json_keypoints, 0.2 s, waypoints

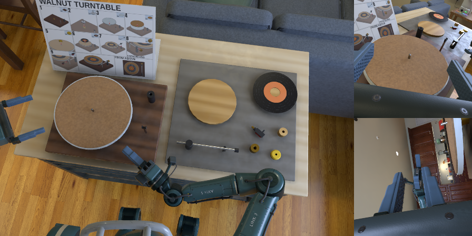R 381 107 161, 54 82 21, 4 22 -98, 26. L 440 398 237, 55 -80 -24, -82 -57 0, 108. Base. Camera 195 -79 1137, 31 4 -95, 14 -99 0
{"right": {"points": [316.2, 8.7, 136.1, 379.7, 101.8, 183.4, 381.8, 111.8, 138.1]}, "left": {"points": [373.7, 494.2, 265.4, 387.5, 361.9, 236.8, 492.9, 435.1, 236.7]}, "base": [0.0, 0.0, 0.000]}

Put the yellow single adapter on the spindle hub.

{"right": {"points": [340.0, -98.8, 148.4, 386.5, 7.2, 188.5, 394.9, 10.4, 139.8]}, "left": {"points": [373.6, 493.7, 266.2, 387.5, 361.7, 236.6, 492.7, 435.0, 236.6]}, "base": [0.0, 0.1, 0.000]}
